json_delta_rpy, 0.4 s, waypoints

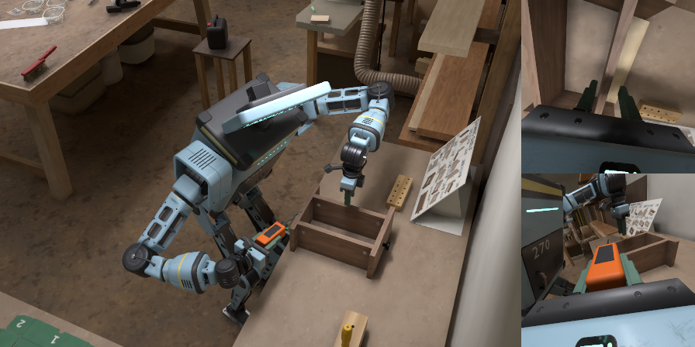R 350 -225 1012, 0 100 -8, 100 0 1, 42. L 421 130 954, 1 -1 -100, -28 96 -1, 38. Base. Camera 1096 -1037 2312, -51 53 -68, 75 66 -5

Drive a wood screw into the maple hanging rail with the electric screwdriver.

{"right": {"position": {"x": 0.0, "y": 0.0, "z": 0.2}, "rotation": {"roll": 0.3, "pitch": -0.1, "yaw": -0.1}, "grip": 0.29}, "left": {"position": {"x": -0.1, "y": 0.1, "z": -0.6}}, "base": {"forward": 1.0, "left": 5.3, "turn_left": 0.8}}
